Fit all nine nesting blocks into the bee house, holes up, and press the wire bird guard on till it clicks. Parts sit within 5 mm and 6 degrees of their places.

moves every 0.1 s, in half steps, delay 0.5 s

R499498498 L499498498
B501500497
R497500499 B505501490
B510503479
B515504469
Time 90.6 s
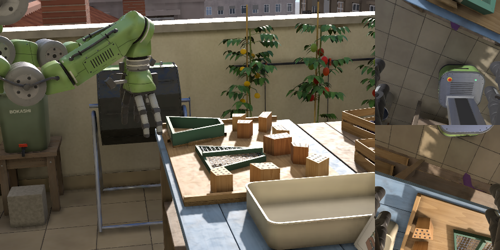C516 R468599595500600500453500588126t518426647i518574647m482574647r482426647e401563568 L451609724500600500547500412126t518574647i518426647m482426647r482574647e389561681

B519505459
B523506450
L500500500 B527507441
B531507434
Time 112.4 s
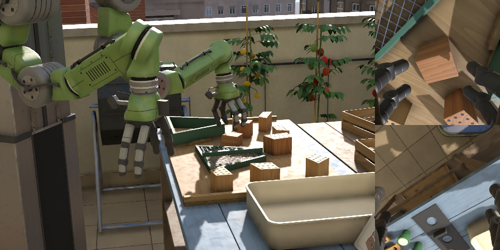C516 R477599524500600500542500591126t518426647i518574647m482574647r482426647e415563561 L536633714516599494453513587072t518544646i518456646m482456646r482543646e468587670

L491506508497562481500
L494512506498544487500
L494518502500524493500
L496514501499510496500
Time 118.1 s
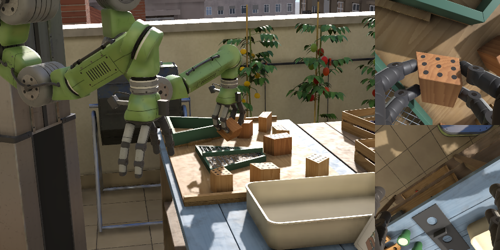C516 R477599524500600500542500591126t518426647i518574647m482574647r482426647e415562561 L535635714496598518575491566047t518532646i518469647m482472646r482530647e472591666

L496502498545524521500
L494502499545524521500
L494502499543524522500
L494504499540522522500
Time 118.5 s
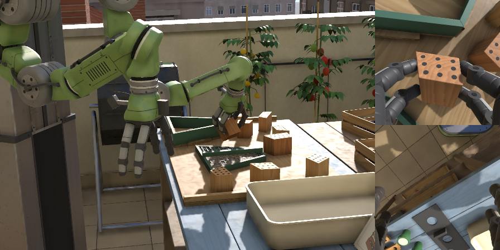C516 R477599524500600500542500591126t518426647i518574647m482574647r482426647e415562561 L534635715486585550587486547047t518532646i518469647m482472646r482530647e470593660

L494512499533518517500
L496520501525514512500
L497526502516508506500
L498528501508504502500
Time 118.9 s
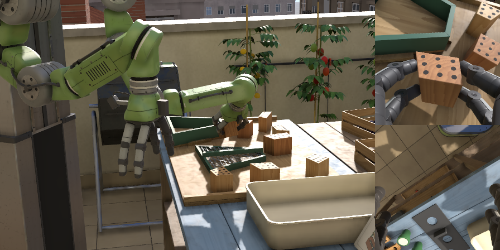C516 R477599524500600500542500591126t518426647i518574647m482574647r482426647e415562561 L534635715485562577596489527047t518532646i518469647m482472646r482530647e466595656

L497522499
L497512499
hold
L497500499
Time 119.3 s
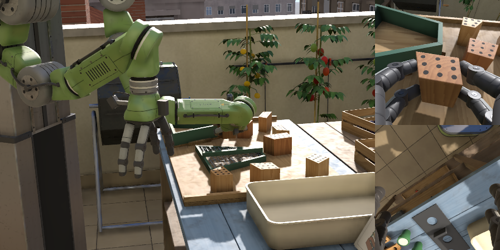C516 R477599524500600500542500591126t518426647i518574647m482574647r482426647e415562561 L533638715489542590599497514047t518532646i518469647m482472646r482530647e465596655

hold
hold
hold
L498502501
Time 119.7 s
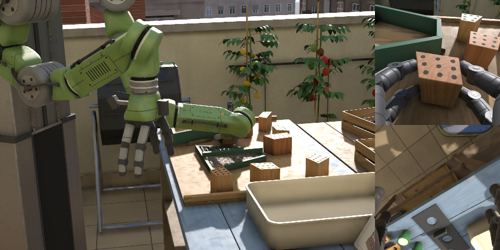C516 R477599524500600500542500591126t518426647i518574647m482574647r482426647e415562561 L533642715490540591599497513047t518532646i518469647m482472646r482530647e466596655

L498506501
L499506498
L499506498
L497506499498500501500
L498498501500500500500
hold
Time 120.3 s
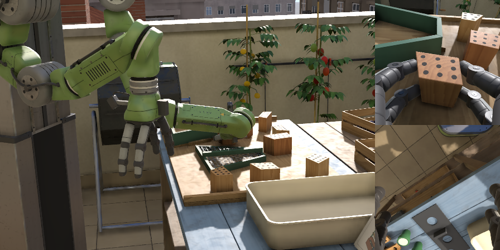C516 R477599524500600500542500591126t518426647i518574647m482574647r482426647e415562561 L533643716490540591599497513047t518532646i518469647m482472646r482530647e466596655

hold
hold
hold
L497500499
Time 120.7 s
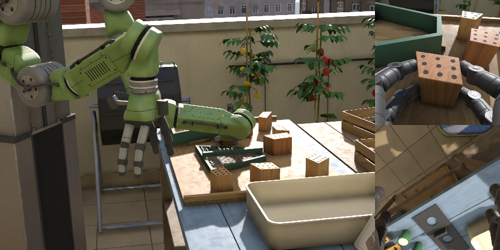C516 R477599524500600500542500591126t518426647i518574647m482574647r482426647e415562561 L533643715490540591599497513047t518532646i518469647m482472646r482530647e466596655

Lt500484496i500523493m500522493r500477493
L497498499498500501500t500493499i500511498m500510498r500489498
Lt500501500i500500501m500500501r500500501
Li500499500m500499500r500501500
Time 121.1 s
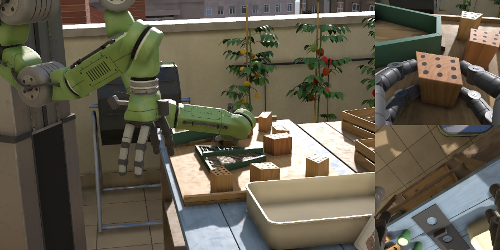C516 R477599524500600500542500591126t518426647i518574647m482574647r482426647e415562561 L534643715490540591599497513047t518532646i518469647m482472646r482530647e466596655

Lt500502500i500499500m500499500r500501500
L498498501t500502500i500498499m500498499r500502499
Lt500504500i500497500m500497500r500503500
L498494501t500509500i500491500m500489500r500511500
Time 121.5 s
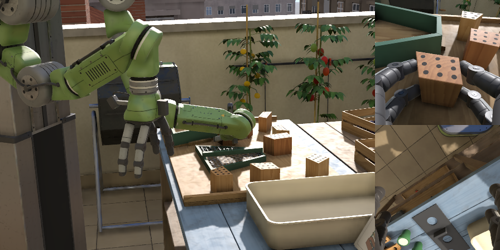C516 R477599524500600500542500591126t518426647i518574647m482574647r482426647e415562561 L533643715489541591599497513048t518532646i518468647m482471647r482530647e466596655

L498488501t500507500m500489500r500510500
L497472499r500507500
L499454498
L500442500499498498500
L499438503497494495500
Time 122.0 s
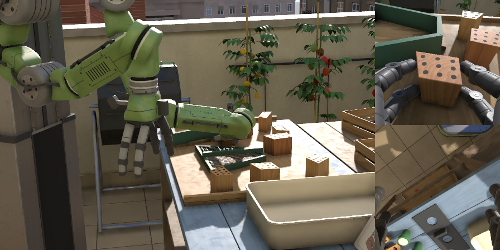C516 R477599524500600500542500591126t518426647i518574647m482574647r482426647e415562561 L533643715489541591599498513059t518538647i518464647m482466647r482536647e466596655

L499450503490484488500
L499468503482472480500
L501482504476462475500
L502490506470456469500
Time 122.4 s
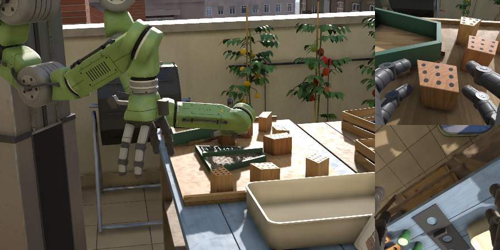C516 R477599524500600500542500591126t518426647i518574647m482574647r482426647e415562561 L534636715490541591599497513069t518542647i518458647m482458647r482542647e464596655

L503494508468452466500
L500496507465452465500
L500496507465452465500
L499494506465452465500
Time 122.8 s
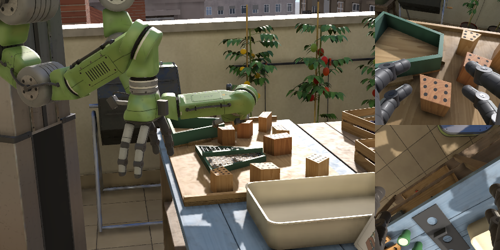C516 R477599524500600500542500591126t518426647i518574647m482574647r482426647e415562561 L533627716482551584596489527069t518542647i518458647m482458647r482542647e469594656

L499494506465452465500
L497496507465452465500
L497498507467450464500
L497498507467450464500
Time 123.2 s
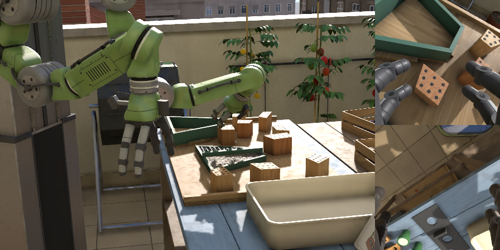C516 R477599524500600500542500591126t518426647i518574647m482574647r482426647e415562561 L534627716472574561576478561069t518542647i518458647m482458647r482542647e477590661

L496500505467454467500
L495502503470460469500
L497508502478468476500
L498516501485478484500
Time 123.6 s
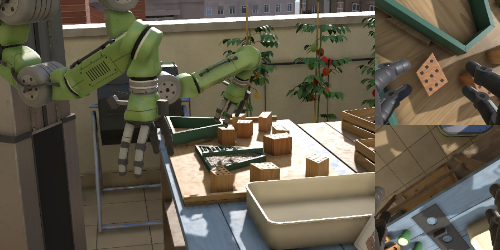C516 R477599524500600500542500591126t518426647i518574647m482574647r482426647e415562561 L534627717477592531543481588069t518542647i518458647m482458647r482542647e479587668

L498514501492488491500
L497510499
hold
hold
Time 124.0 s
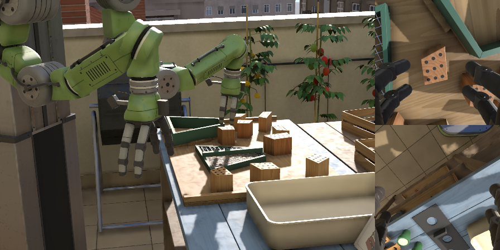C516 R477599524500600500542500591126t518426647i518574647m482574647r482426647e415562561 L534628717494600505509495599069t518542647i518458647m482458647r482542647e476585672

L497498499
hold
Lt500499500i500501500m500501500r500499500
L497502499t500495500i500505500m500505500r500495500
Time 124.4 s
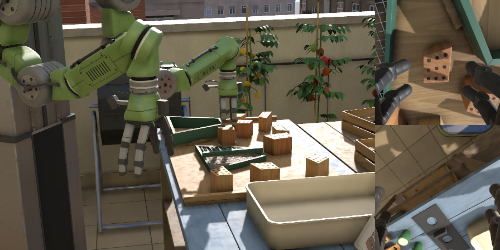C516 R477599524500600500542500591126t518426647i518574647m482574647r482426647e415562561 L534631717499600500502500600069t518542647i518458647m482458647r482542647e474586673

L497508499
L497518499501500497500t500495500i500505500m500505500r500495500
L496528498t500495500i500505500m500505500r500495500
L496528498t500495500i500505500m500505500r500495500
L497518499t500495500i500505500m500505500r500495500
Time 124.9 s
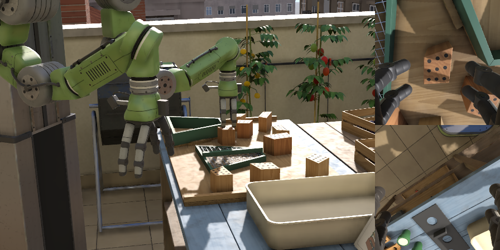C516 R477599524500600500542500591126t518426647i518574647m482574647r482426647e415562561 L534631717499600500502500600067t518541647i518459647m482459647r482541647e474586673

L499508498t500495500i500505500m500505500r500494500
Lt500495500i500506500m500505500r500494500
L497500499t500495500i500506500m500505500r500494500
Lt500495500i500506500m500505500r500494500
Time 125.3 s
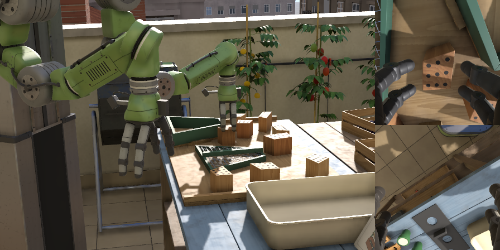C516 R477599524500600500542500591126t518426647i518574647m482574647r482426647e415562561 L534636717500600500502500600054t518534647i518465647m482465647r482535647e473588672

Lt500495500i500506500m500505500r500494500
Lt501500500i500501500m500505500r500494500
Lt500495498i500509497m500508498r500492497
Lt500488496i500519494m500517495r500483494
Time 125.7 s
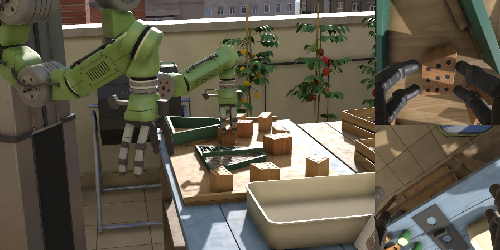C516 R477599524500600500542500591126t518426647i518574647m482574647r482426647e415562561 L534638717500600500502500600042t518528647i518471647m482470647r482529647e473588672

Lt500481494i500527490m500526491r500474490
L497490499t500482494m500525491r500474490
L497482499
L497458499
L497432499
L495416503500494500500
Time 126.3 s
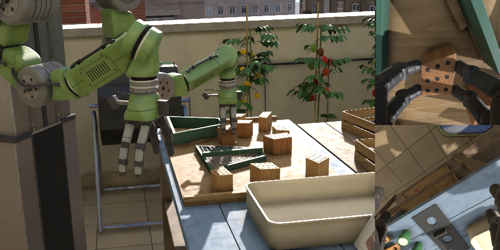C516 R477599524500600500542500591126t518426647i518574647m482574647r482426647e415562561 L534638717500600500502500600036t518526646i518474647m482473647r482525647e473588672

L491416508500484500500
L485436514498466501500
L476462522498446501500
L472484530498432501500
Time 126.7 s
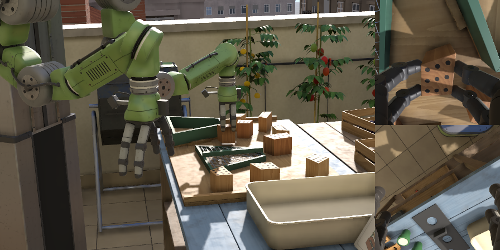C516 R477599524500600500542500591126t518426647i518574647m482574647r482426647e415562561 L534632717501600500502500600035t518525646i518474647m482474646r482525646e474586672

L469494532500424500500
L467496533501418502500
L465498535501418502500
L466498536500418500500
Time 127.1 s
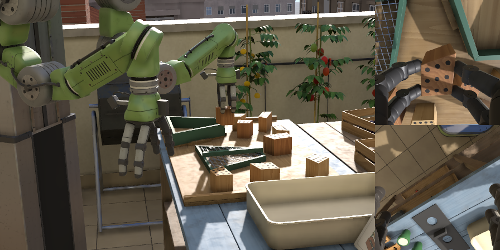C516 R477599524500600500542500591126t518426647i518574647m482574647r482426647e415562561 L532617719501600500484500599035t518525646i518474647m482474646r482525646e474579674

L465498535500418500500
L465498535501418502500
L467498533501420502500
L471498529502430499500
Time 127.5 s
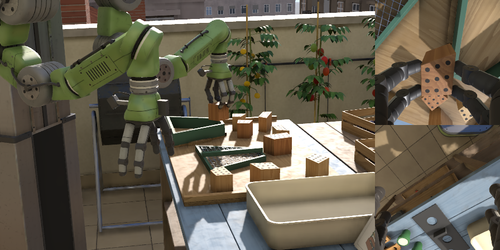C516 R477599524500600500542500591126t518426647i518574647m482574647r482426647e415562561 L526616726500600500433500575035t518525646i518474647m482474646r482525646e472576676

L476498522502444499500
Re500502500 L483502514500464500500e494484502
L490508507500482500500
L494510502502492499500
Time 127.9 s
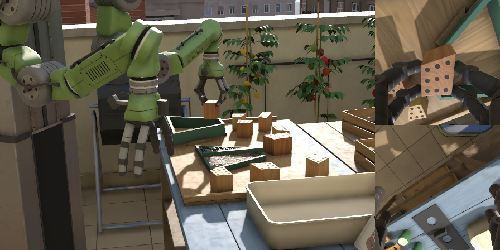C516 R477599524500600500542500591126t518426647i518574647m482574647r482426647e415562561 L519616734499600500403499524035t518525646i518474647m482474646r482525646e470573678

L497510499
L499504498
hold
hold
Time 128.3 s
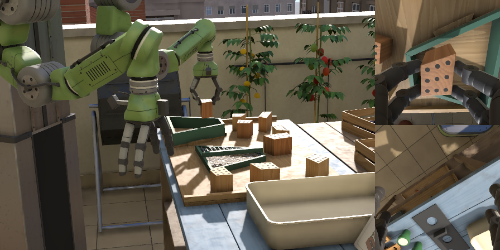C516 R477598524500600500542500591126t518426647i518574647m482574647r482426647e415562561 L515617738500600500401500488035t518525646i518474647m482474646r482525646e469570679

L498502501
L498508501497500499500
L498512501
L498516501
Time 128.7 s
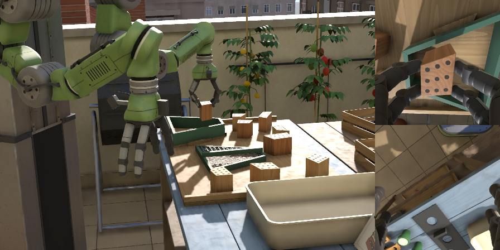C516 R477599524500600500542500591126t518426647i518574647m482574647r482426647e415563561 L515619739500600500401500486035t518525646i518474647m482474646r482525646e469571679

L497522499
L499530498
L499536498
L498540497
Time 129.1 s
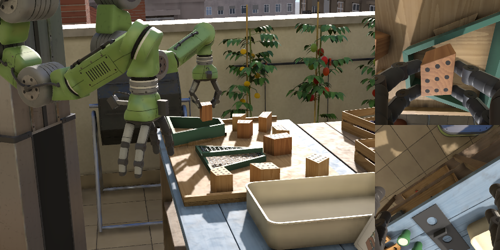C516 R477599524500600500542500591126t518426647i518574647m482574647r482426647e415563561 L515620739500600499401500486035t518525646i518474647m482474646r482525646e469572679

L498538497
L498534497
L497526499
L496518498
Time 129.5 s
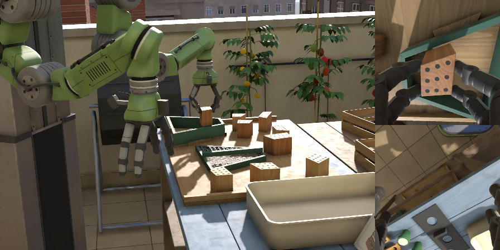C516 R477599524500600500542500591126t518426647i518574647m482574647r482426647e415563561 L515626739500600499401500486035t518525646i518474647m482474646r482525646e469574679

hold
hold
Lt500487496i500520494m500519494r500481494
Lt500496499i500507499m500507499r500493499
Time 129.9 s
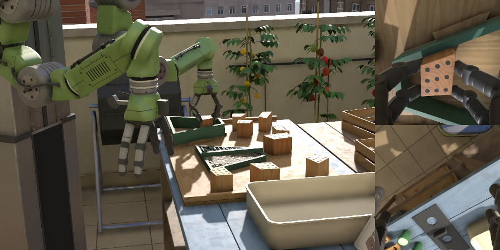C516 R477599524500600500542500591126t518426647i518574647m482574647r482426647e415563561 L515634739500600499401500486035t518525646i518474647m482474646r482525646e468577678

Lt500501500i500499500m500499500r500501500
Lt500501500r500501500
Lt500501500i500498500m500498500r500501500
L500498500t500502500i500497500m500498500r500501500
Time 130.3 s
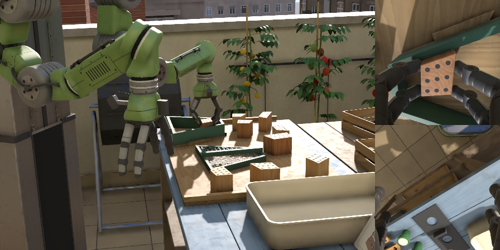C516 R477599524500600500542500591126t518426647i518574647m482574647r482426647e415563561 L515636739500600499401500486036t518525646i518474646m482474646r482525647e468577678

L500490500t500505500i500493500m500494500r500506499
L500480500t500511500i500487500m500489500r500512499
L501462497500504500500t500511500i500488500m500489500r500513500
L505448497500510500500i500492500r500509500
L517458494500526500500
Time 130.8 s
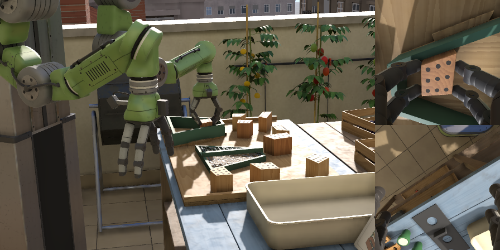C516 R477599524500600500542500591126t518426647i518574647m482574647r482426647e415563561 L515636738500600499401500486040t518528647i518473646m482471647r482527647e468577678

L532478486500546500500
L546492479500566500500
L554498477499578498500e528508506
L559500476499584498500e530508506
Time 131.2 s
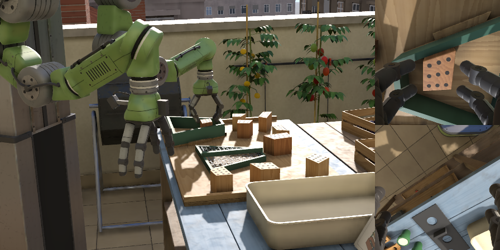C516 R477599524500600500542500591126t518426647i518574647m482574647r482426647e415563561 L516630738500600499401500488062t518539647i518461647m482461647r482539647e469575678

L560498475500584500500e533504507
L560496475500584500500e535498506
Re500500500 L559498473499586498500e535500506
L559498473499586498500
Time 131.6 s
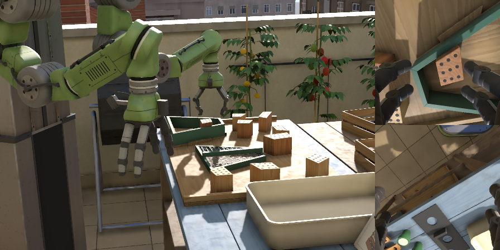C516 R477599524500600500542500591126t518426647i518574647m482574647r482426647e415563561 L523626735500600499403500525066t518541647i518459646m482459647r482541647e473574679

L559496476501586497500
L559498476501586497500
L559498476499586498500
L557498475499584498500
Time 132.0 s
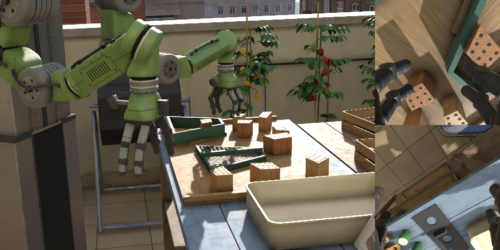C516 R477599524500600500542500591126t518426647i518574647m482574647r482426647e415563561 L537626730499600499436500577066t518541647i518459646m482459647r482541647e481575681

L557496475501584497500
L557498475501586497500
L560498475501586497500
L560496475499586498500
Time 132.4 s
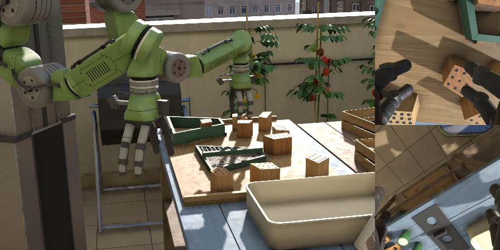C516 R477599524500600500542500591126t518426647i518574647m482574647r482426647e415563561 L550626725499600499495501600066t518541647i518459646m482459647r482541647e489574682

L557496475499584498500
L554496477501580497500
L550500477501574497500
L537508483501558497500
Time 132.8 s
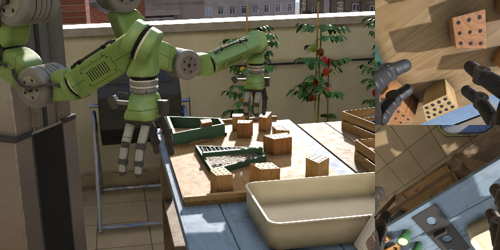C516 R477599524500600500542500591126t518426647i518574647m482574647r482426647e415563561 L564626720499600499561501580066t518541647i518459646m482459647r482541647e498571682

L523516487501538497500
L508518495501518497500
L502514499500506500500
L499508498500502500500
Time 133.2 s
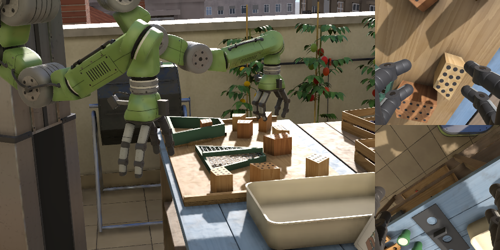C516 R477599524500600500542500591126t518426647i518574647m482574647r482426647e415563561 L575626715499600499592501539066t518541647i518459646m482459647r482541647e507565682

hold
hold
L497496499
Lt500497500i500503500m500503500r500497500
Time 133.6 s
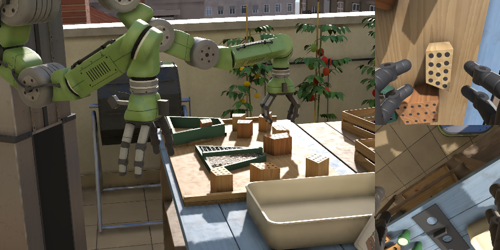C516 R477599524500600500542500591126t518426647i518574647m482574647r482426647e415563561 L580630713500600500599501515066t518541647i518459646m482459647r482541647e510564682

L497502499t500495500i500505500m500505500r500495500
L496510498501498497500t500495500r500495500
L496520498t500495500i500505500m500505500r500495500
L496528498t500495500i500505500m500505500r500495500
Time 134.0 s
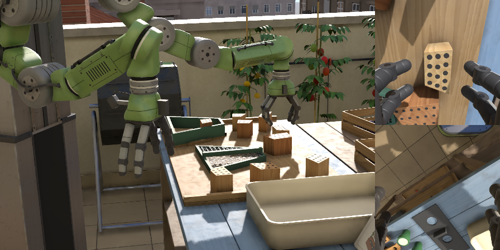C516 R477599524500600500542500591126t518426647i518574647m482574647r482426647e415563561 L580631713499600500599501515066t518541647i518459646m482459647r482541647e510564682

L499522498t500495500i500505500m500505500r500495500
L499514498t500495500i500505500m500505500r500495500
L499504498t500495500i500505500m500505500r500495500
Lt500495500i500505500m500505500r500495500
Lt500495500i500505500m500505500r500495500
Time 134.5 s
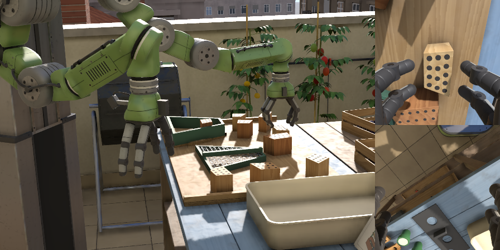C516 R477599524500600500542500591126t518426647i518574647m482574647r482426647e415563561 L580634713500600500599500515054t518535647i518465646m482465647r482536647e510565682

Lt500495500i500505500m500505500r500495500
Lt500500499i500501500m500501500r500495500
Lt500496499i500506499m500506499r500494499
Lt500489496i500516495m500516495r500485495
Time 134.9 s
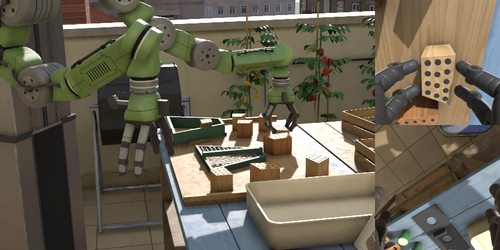C516 R477599524500600500542500591126t518426647i518574647m482574647r482426647e415563561 L581637713500600500599500515042t518528647i518470647m482470647r482530647e510565682

L497488499t500482494i500525491m500525491r500477491
L497474499t500482494i500526491m500526490r500475491
L497446499
L496422501500498500500
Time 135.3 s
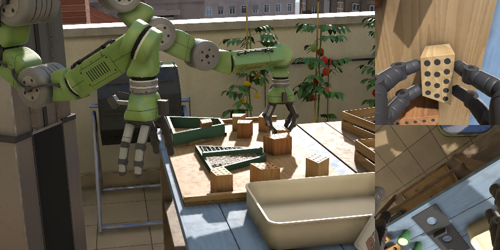C516 R477599524500600500542500591126t518426647i518574647m482574647r482426647e415563561 L580637713501600500599500515039t518527647i518472647m482472647r482527647e510565682

L489412505500488500500
L478418510500474500500
L463444520500454500500
L449470528499436503500
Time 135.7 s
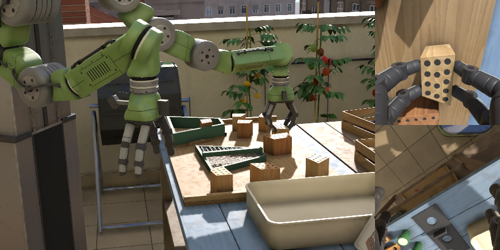C516 R477599524500600500542500591126t518426647i518574647m482574647r482426647e415563561 L580634713501600500599499515035t518525646i518474646m482474646r482525646e509565681

L439488535499424503500
L434496538498418501500e461516509
L433498536500414500500e459518507
L433498536500414500500e463516510
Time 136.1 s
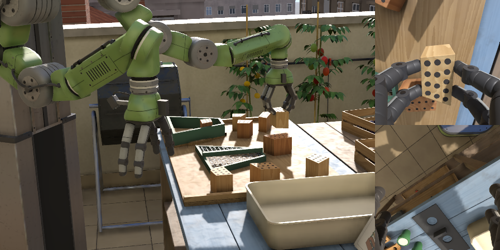C516 R477599524500600500542500591126t518426647i518574647m482574647r482426647e415563561 L578617715501600500596499528035t518525646i518474646m482474646r482525646e506564682

L433498536501414502500e463510510
L433498536499414503500
L436498537498416501500
L433498536500416500500
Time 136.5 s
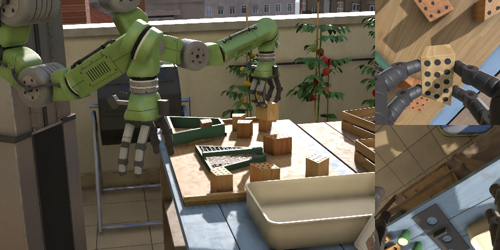C516 R477599524500600500542500591126t518426647i518574647m482574647r482426647e415563561 L565616722501600500566500575035t518525646i518474646m482474646r482525646e498567683

L433498536501414502500
L433498536501414502500
L434498538500414500500
L434496538500414500500
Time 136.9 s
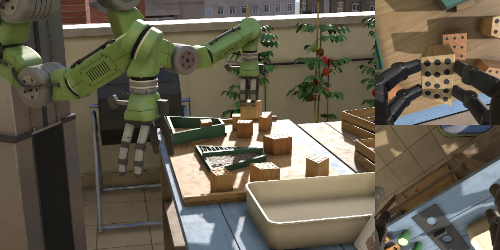C516 R477599524500600500542500591126t518426647i518574647m482574647r482426647e415563561 L552616730500600500509500600035t518525646i518474646m482474646r482525646e490569685

L433498536500416500500
L435498535501416502500
L435498535499416503500
L436496534500418500500
